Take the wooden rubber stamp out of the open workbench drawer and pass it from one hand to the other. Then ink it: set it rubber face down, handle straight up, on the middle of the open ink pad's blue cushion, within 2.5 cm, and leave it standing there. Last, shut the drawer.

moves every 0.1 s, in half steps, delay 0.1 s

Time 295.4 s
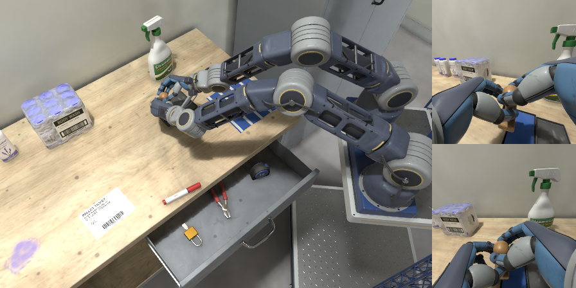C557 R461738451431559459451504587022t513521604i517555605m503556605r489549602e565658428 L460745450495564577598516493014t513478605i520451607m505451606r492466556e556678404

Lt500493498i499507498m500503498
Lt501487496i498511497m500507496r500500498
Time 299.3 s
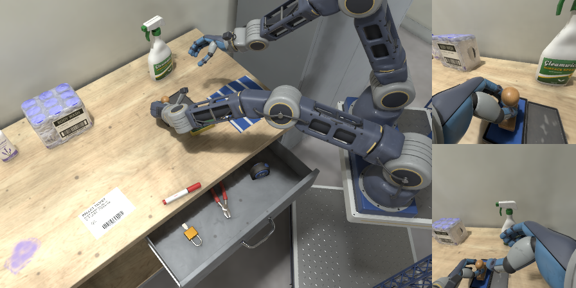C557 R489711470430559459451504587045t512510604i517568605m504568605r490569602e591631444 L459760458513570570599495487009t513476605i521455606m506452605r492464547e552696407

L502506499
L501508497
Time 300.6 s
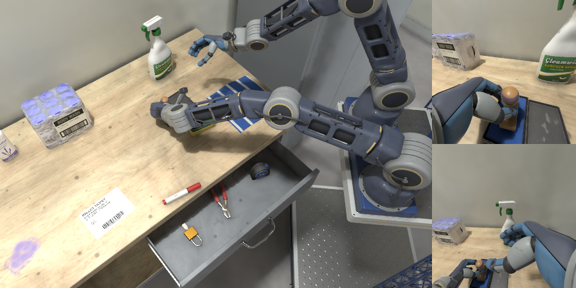C557 R489711470430559459451504587045t512510604i517568605m504568605r490569602e591631444 L459761459513571570599494487011t514476605i520454606m506452606r492464547e552697407

Lt500509500i500484500m500488500r500501502
Lt499520499i500478499m500479499r500502505
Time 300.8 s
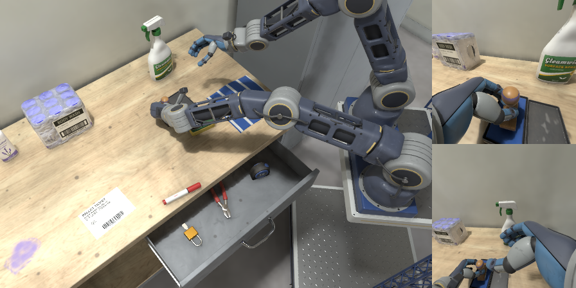C557 R489711470430559459451504587045t512510604i517568605m504568605r490569602e591631444 L459761459513571569599494487016t514479605i520451606m506449605r492464547e552697407

Lt499513499r500502505
Lt499507500i500489500m500489500r500501505
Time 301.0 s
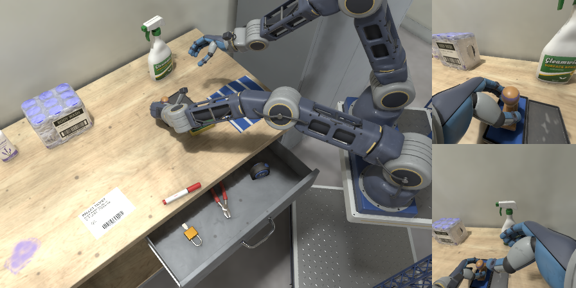C557 R489711470430559459451504587045t512510604i517568605m504568605r490569602e591631444 L459761459513571570599494487041t514490605i520436606m506436605r492466550e552698407

Lt499500500i500496500r500500504
Lr500500503
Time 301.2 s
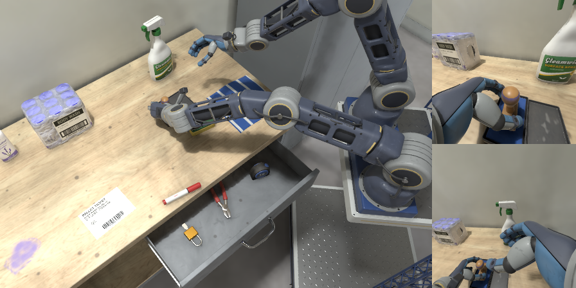C557 R489711470430559459451504587045t512510604i517568605m504568605r490569602e591631444 L459761459514571570599494487051t513493605i520430606m506430605r492466553e552698407

L500492489
L497484471
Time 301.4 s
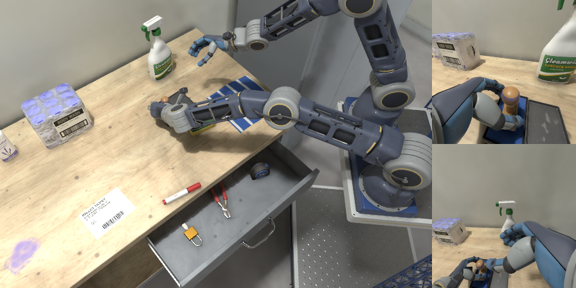C557 R489711470430559459451504587045t512510604i517568605m504568605r490569602e591631444 L459761458514571570599494487050t512492605i520430605m506429605r492466555e552698407

L494474457
L494466451
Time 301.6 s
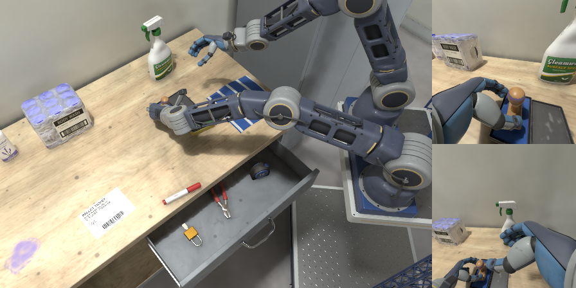C557 R489711470430559459451504587045t512510604i517568605m504568605r490569602e591631444 L458759455513571570599494487050t512492604i520430605m506429605r492466555e552696406

L492450447
L493432445
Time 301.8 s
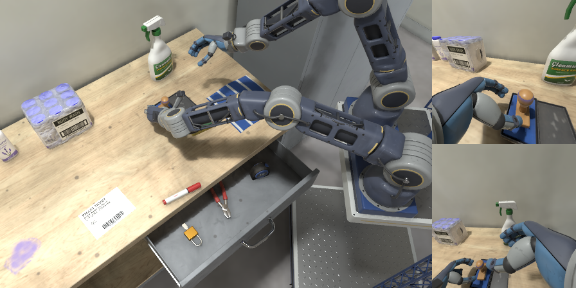C557 R489711470430559459451504587045t512510604i517568605m504568605r490569602e591631444 L457756449513571570599494487050t512492604i520430605m506429605r492466555e551693403

L499420438
L511420429
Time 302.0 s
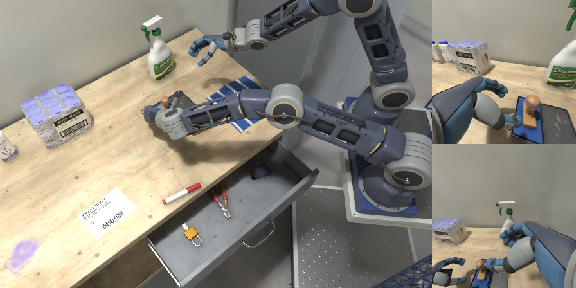C557 R489711470430559459451504587045t512510604i517568605m504568605r490569602e591631445 L456748443513571570599494487050t512492604i520430605m506429605r492466555e551688401

L527442421501498502500e515426479
L544480410503496503500e518430476
